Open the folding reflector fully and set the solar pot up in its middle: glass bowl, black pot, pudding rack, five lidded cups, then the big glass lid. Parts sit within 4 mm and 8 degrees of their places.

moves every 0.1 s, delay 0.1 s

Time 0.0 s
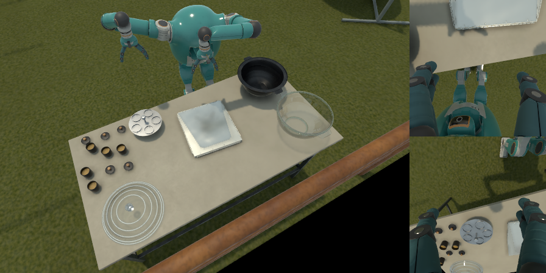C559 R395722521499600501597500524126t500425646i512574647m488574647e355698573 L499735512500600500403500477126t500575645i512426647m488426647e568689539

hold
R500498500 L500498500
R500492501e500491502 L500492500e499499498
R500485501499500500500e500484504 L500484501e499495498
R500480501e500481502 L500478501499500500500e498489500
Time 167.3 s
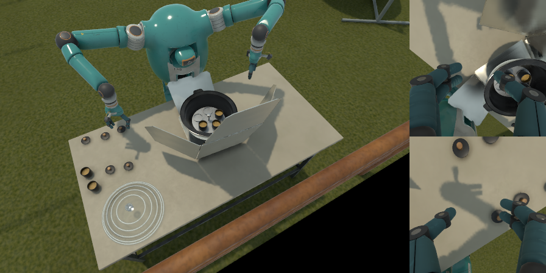C559 R378755421497598481401500514072t500455645i512544647m488544646e336667484 L562713481500600500470500405051t500535646i512467647m488466647e594658549

R442517481499509501500
R442517480499509500500
R441517480499510500500
R442517480498510500500
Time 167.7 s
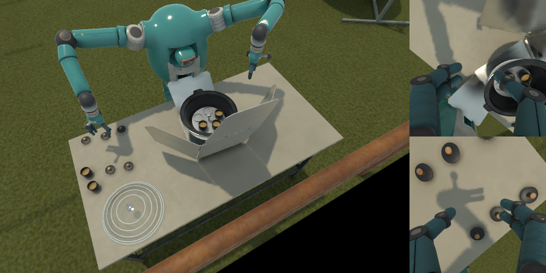C559 R351763413494598481404499529072t500455645i512544647m488544646e335668486 L562713481500600500470500405051t500535646i512467647m488466647e594658549

R443517481498509501500
R447516483499509501500e506514484
R456513486499508500500e507512484
R470508489499505500500
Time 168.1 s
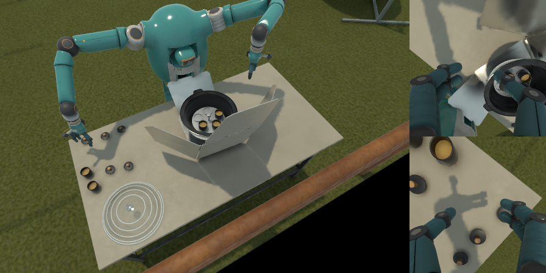C559 R324771405491598481410500543072t500455645i512544647m488544646e337675479 L562713481500600500470500405051t500535646i512467647m488466647e594658548

R484504494499502501500
R494501498499501501500
hold
hold
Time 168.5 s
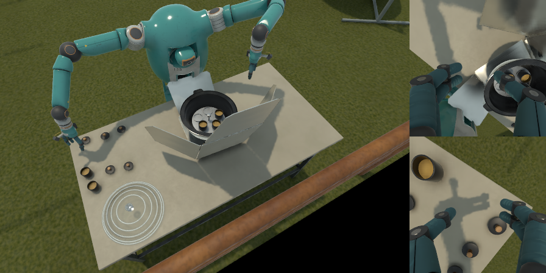C559 R318773403490597480411500546072t500455645i512544647m488544646e338677477 L562713481500600500470500405051t500535646i512467647m488466647e594658548

B500498503
B500493511
B500487522
B501480532
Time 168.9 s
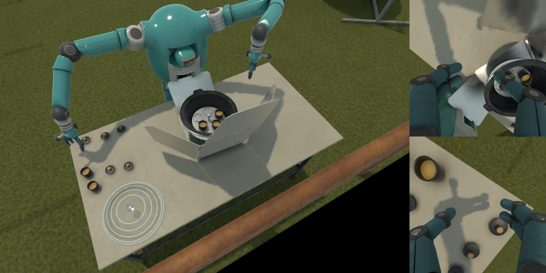C559 R319772401490597480411500545072t500455645i512544647m488544646e338677475 L562713482500600500471500404051t500535646i512467647m488466647e592658550

B501474541
B501470547
B501468551
B502467552
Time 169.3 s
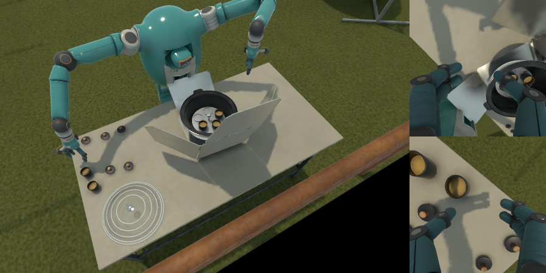C559 R329773378493597479405500532072t500455645i512544647m488544646e338677451 L559713492500600500485500401051t500535646i512467647m488466647e577658566

B502469549
B502472545
B501476539
B501482530
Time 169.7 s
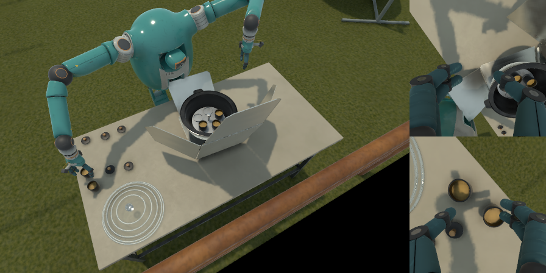C559 R341773358496597478402500520072t500455645i512544647m488544646e340677435 L554713501500600500498500400051t500535646i512467647m488466647e565658575

L501500501 B500489519
hold
hold
hold
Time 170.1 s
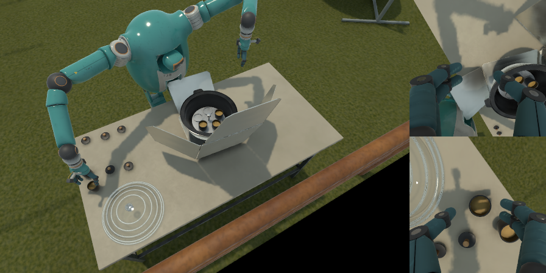C559 R348773349497597478401500513072t500455645i512544647m488544646e342677426 L552713505500600500504500400051t500535646i512467647m488466647e558658580

hold
hold
R499511499t500504500i500496500m500495500
R499522499t500505500i500495500
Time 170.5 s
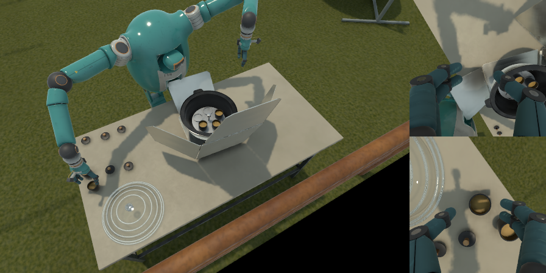C559 R349773349497597478401500513072t500455645i512544647m488544646e342677426 L552713505500600500504500400051t500535646i512467647m488466647e559658580

R499529500t500505500i500495500m500495500
R499531499t500505500i500495500m500495500
R500527499t500505500i500495500m500495500
R500519500t500505500i500495500m500495500
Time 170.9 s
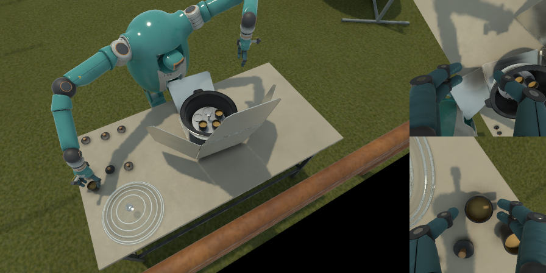C559 R348784349497597478401500513062t500460645i512539647m488539646e345684423 L552713505500600500504500400051t500535646i512467647m488466647e558658580

R500509500t500505500i500495500m500495500
Rt500505500i500495500m500495500
R500500500t500505500i500495500m500495500
Rt500505500i500495500m500495500
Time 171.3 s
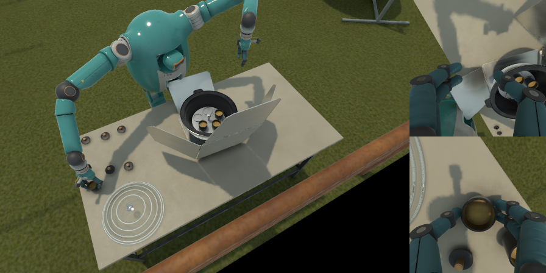C559 R348789349497597478401500513051t500466645i512534647m488534646e346687422 L552713505500600500504500400051t500535646i512467647m488466647e558658580

Rt500502500i500495500m500500501
Rt500502500i500498500m500499500
Rt500508498i500495499m500495499
Rt500513497i500492498m500490498
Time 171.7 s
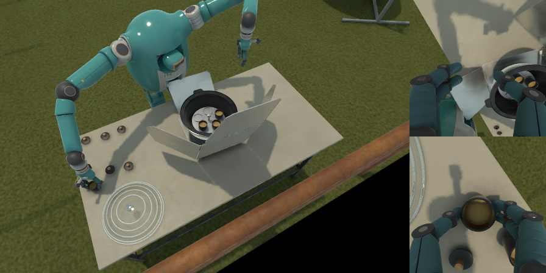C559 R348789349497597478401500513047t500468646i512531647m488532647e346687422 L552713505500600500504500400051t500535646i512467647m488466647e558658580

R500498500t500514497i500490498m500489498
R501492500t500514497i500489498m500489498
R503484502
R511473512500499500500
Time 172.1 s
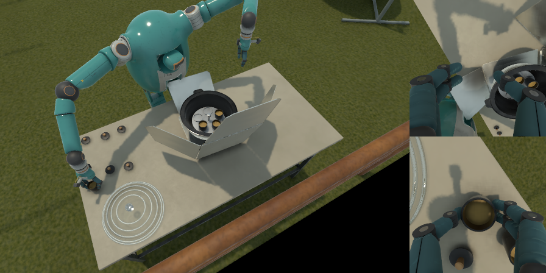C559 R348788349497597477401500513044t500469645i512531647m488531647e346686422 L552713505500600500504500400051t500535646i512467647m488466647e558658580

R521464522500498500500
R531461531501497500500
R537461536501496500500
R538460538500496500500
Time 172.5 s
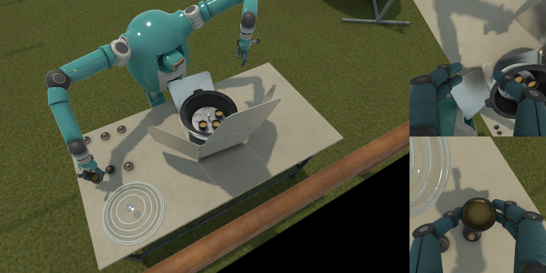C559 R357774357497597477401500511044t500469645i512531647m488531647e339674429 L552713505500600500504500400051t500535646i512467647m488466647e558658580

R538460538501496499500
R538460538501496499500
R538460539501496500500
R538461538501496500500
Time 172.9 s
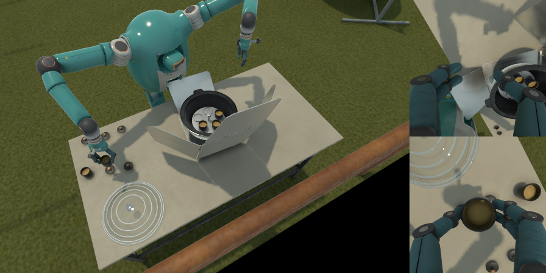C559 R374756374499597477400500505044t500469645i512531647m488531647e332665439 L552713505500600500504500400051t500535646i512467647m488466647e558658580

R538462538501496500500
R540462539501496500500
R540463538501496500500
R542467539501496500500
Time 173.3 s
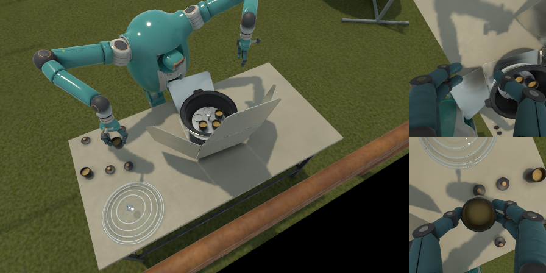C559 R391739390500597477400500499044t500469645i512531647m488531647e330662443 L552713505500600500504500400051t500535646i512467647m488466647e558658580

R544471539501496500500
R547476539501495500500
R549480539501495500500e534501468
R551485539501495500500e544498465
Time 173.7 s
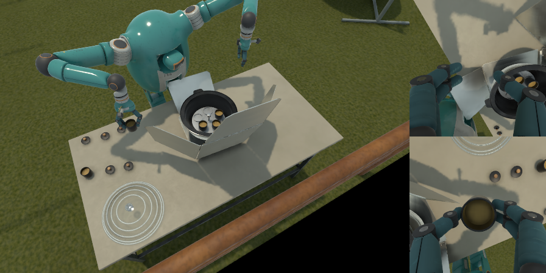C559 R413725409502597477400500492044t500469645i512531647m488531647e341662431 L552713505500600500504500400051t500535646i512467647m488466647e558658580

R552490538501495500500e553496465
R554497538501496500500
R555500537501496500500
R555506535501495500500
